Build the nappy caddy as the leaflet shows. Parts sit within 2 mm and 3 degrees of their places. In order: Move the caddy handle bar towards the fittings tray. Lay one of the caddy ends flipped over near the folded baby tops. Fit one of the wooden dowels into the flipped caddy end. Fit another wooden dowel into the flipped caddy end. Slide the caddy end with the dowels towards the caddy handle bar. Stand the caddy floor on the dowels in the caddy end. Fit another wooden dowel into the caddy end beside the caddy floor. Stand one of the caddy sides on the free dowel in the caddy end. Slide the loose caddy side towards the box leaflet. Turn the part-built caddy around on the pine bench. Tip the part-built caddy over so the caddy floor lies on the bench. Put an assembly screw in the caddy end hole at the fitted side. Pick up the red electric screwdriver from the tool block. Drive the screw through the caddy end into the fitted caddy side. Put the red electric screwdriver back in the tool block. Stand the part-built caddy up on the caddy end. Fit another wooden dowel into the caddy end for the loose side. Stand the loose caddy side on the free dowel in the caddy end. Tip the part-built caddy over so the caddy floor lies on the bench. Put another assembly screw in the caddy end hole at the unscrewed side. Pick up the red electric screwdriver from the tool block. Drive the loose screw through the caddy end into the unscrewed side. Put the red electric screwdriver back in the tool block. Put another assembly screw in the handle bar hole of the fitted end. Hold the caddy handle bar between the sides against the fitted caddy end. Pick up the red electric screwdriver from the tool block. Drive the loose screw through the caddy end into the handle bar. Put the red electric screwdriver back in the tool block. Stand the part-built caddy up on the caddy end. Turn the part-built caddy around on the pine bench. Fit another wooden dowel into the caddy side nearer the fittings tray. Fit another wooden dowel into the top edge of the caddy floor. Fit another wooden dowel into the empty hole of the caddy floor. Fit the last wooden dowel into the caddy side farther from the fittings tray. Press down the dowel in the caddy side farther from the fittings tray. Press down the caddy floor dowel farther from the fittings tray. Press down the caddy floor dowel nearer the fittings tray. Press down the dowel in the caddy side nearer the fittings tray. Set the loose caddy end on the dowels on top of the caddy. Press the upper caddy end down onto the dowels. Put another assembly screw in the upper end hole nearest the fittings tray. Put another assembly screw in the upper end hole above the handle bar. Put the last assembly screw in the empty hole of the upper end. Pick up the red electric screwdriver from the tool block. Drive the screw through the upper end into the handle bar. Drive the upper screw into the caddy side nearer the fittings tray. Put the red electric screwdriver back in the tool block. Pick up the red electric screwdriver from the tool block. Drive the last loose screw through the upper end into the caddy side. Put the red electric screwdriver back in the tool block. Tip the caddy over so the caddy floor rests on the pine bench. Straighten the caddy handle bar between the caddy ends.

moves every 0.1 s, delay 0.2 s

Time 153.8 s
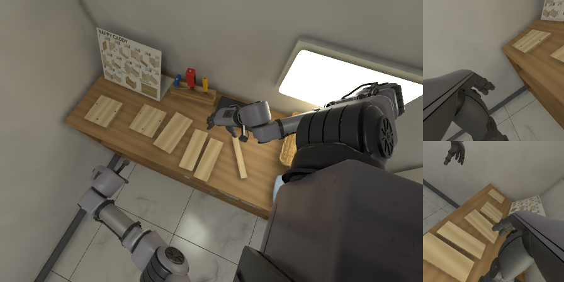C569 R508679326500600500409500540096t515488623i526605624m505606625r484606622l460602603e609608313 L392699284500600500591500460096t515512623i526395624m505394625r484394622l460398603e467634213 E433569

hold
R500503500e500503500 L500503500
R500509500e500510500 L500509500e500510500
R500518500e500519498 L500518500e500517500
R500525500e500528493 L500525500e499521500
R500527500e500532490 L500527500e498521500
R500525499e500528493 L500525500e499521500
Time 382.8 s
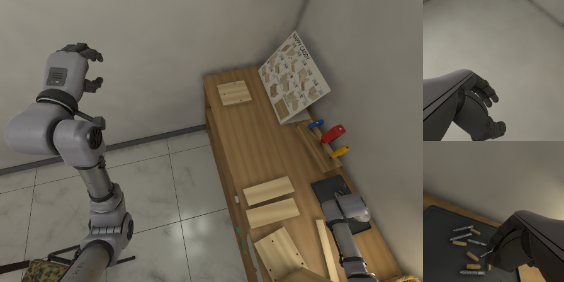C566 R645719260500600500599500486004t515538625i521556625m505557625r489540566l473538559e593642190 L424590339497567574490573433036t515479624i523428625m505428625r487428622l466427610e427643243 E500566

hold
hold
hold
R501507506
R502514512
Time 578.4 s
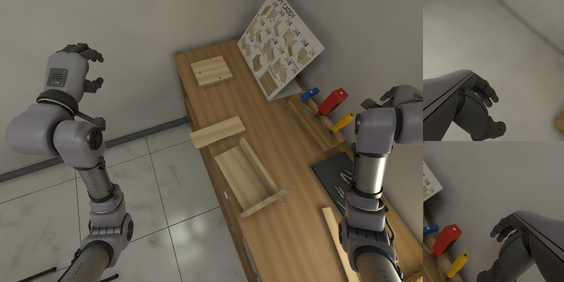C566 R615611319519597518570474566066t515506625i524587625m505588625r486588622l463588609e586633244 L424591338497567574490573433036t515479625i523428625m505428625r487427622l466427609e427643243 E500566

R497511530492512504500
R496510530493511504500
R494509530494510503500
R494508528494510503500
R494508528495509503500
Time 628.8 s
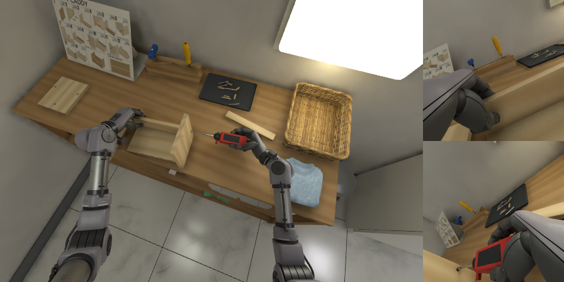C566 R518668325404515522524517596033t498520622i522564624m505572625r487577621l468564609e550654209 L423674347534591525480533408009t511461623i522437626m505438627r488437623l470445609e413644234 E500566

R489501501
hold
R490501501
hold
hold
R490501501
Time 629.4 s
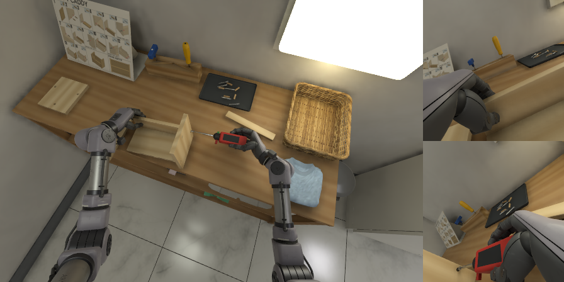C566 R518668325404515522524517596033t498520622i522564623m505572624r487577621l468564609e550654209 L423674347534591525480533408009t511461623i522437626m505438627r488437623l470445609e413644234 E500566

R490501500
Rt524548481i498481493r500493499
hold
R491504498
hold
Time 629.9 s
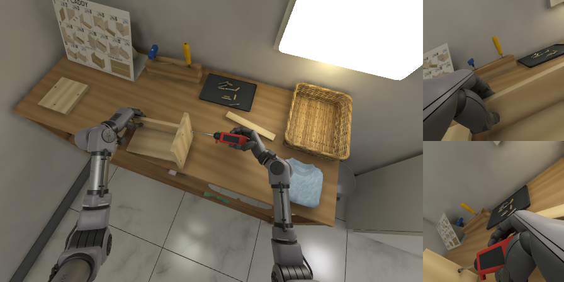C566 R518667326404514523525514596031t490522619i522561622m505575625r486578621l468564609e549654209 L423674347534591524480532408009t511461623i522437626m505438627r488437623l470445609e413644234 E500566

hold
hold
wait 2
R492503499496497500500
R495503498501497499500 L507501499500502499500
R498503497507497498500 L507500499498502500500
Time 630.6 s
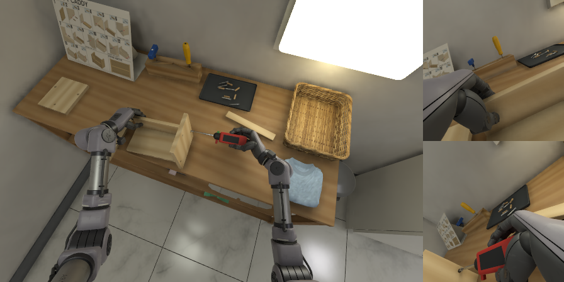C566 R518667325404513523525515596031t490522619i522561622m505575626r486578621l468564609e549654209 L423673347534591525480533408009t511461623i522437626m505438627r488437623l470445609e413644234 E500566

R500503497510497497500 L507500500496501500500
R503502497510497496500 L507501500496501500500
R504501497506497497500t523547482 L507501500496501500500
R506501498 L505501499496501500500
R509501498 L504501499495501501500
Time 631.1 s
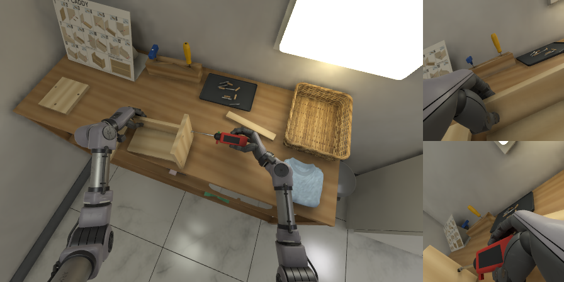C566 R519668324404514524524498597033t496521621i522564624m505574626r487577622l468564609e554654207 L424673348533592519479527406009t511461623i522437626m505438627r488437623l470445609e415643237 E500566

R514500497t518547481i498478491m500482494 L502501499495501501500
R519500496 L501500500495500501500
R519499496 L501500500495500501500
R515499497t517546482
R512499498501499500500 Lt511456472i498526488m500516492r501508497
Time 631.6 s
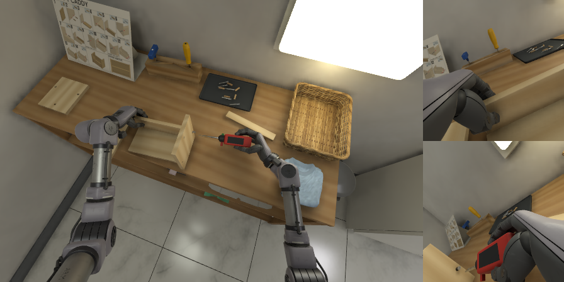C566 R525668323404514523523498597033t496522621i522565624m505574626r487577621l468564609e561653206 L424673347532594511478519404009t511462623i522438626m505438626r488438622l470445609e416642240 E500566

R507499498
Rt517545483
hold
hold
R502496500 Lt508465481i498520492m500512495r500506498
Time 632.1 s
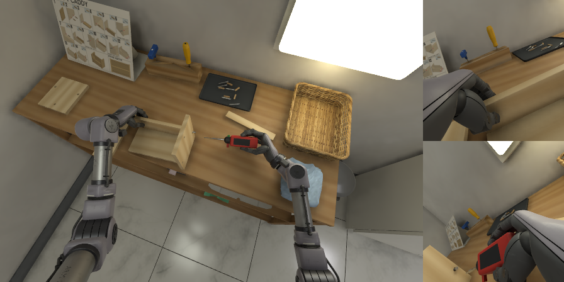C566 R529668321403514522522497598031t492522620i522563624m505574626r486578621l468564609e565653206 L425673347531595510478517404009t511462623i522438626m505439626r488438622l470445609e417642241 E500566

R504492500 Lt502487496i499507498m500504499r500502499
R505489499 Lt500501500i500499500m500499500r500499500
R505488499 Ll500499500
R505488499500501500500 Li500499500r500499500l500498500
R505489499 Lt500500499m500499500r500499500
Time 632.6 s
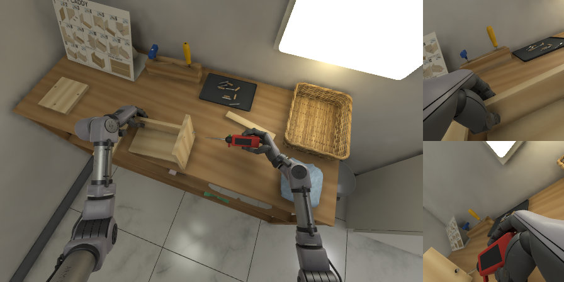C566 R530665321403514522522497598030t491523620i522563624m505574626r486578621l468564609e567652205 L425673347531595510478517404012t511464624i522437626m505437627r488437622l470445609e417642240 E500566

R504491499 Lt500502500i500498500m500497500r500497500l499496500
R503494499 Lt501508500i501494499m500494499r499494500l499494500
R502496500 Lt503512500i501490499m500492499r499492499l498489500
Lt503512500i501490499m500492499r499491499
Li501495500m500496499r500495500l498491500
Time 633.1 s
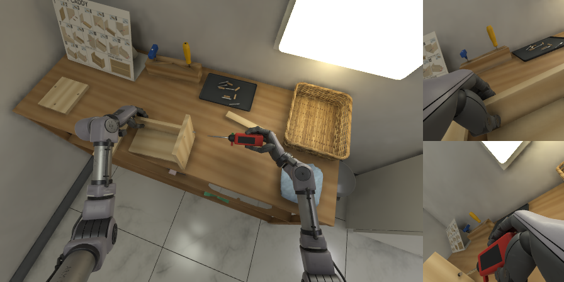C566 R532660321404514523523497597030t491523620i522563624m505574626r486578621l468564609e569652204 L425674347531595509478517404021t512469624i522433625m505433626r487432622l469439609e417642241 E500566

Lt501504501m500499500r500499500l499493500
Rt519544484m500481494 L500498500i500502501
L500489500
L500479500i500502500r500501500
L500472501
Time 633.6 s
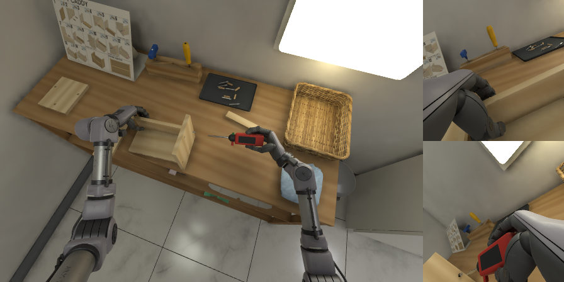C566 R532660321404514523523497597030t490523619i522562624m505574626r486578621l468564609e569652204 L425673347531595509478517404037t514479624i523426626m505427625r487427622l467427610e416642241 E500566

L500471501
L500476500
L500482500
L500490500
hold
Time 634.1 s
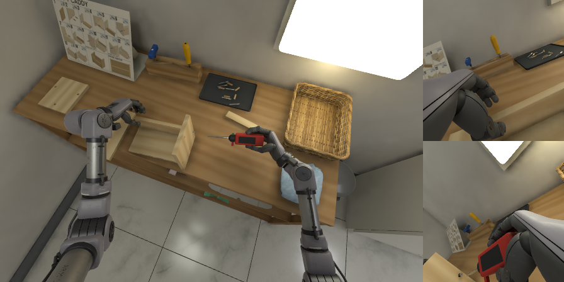C566 R532660321404514523523497597030t489523619i522562624m505574626r486578621l468564609e569652204 L424660347531595510478517404037t514479625i523428625m505428625r487427622l466427610e414640242 E500566

hold
L510492502499503502500
L521485505499505504500
Rt522543485 L537487509498509507500
L549495511497512510500
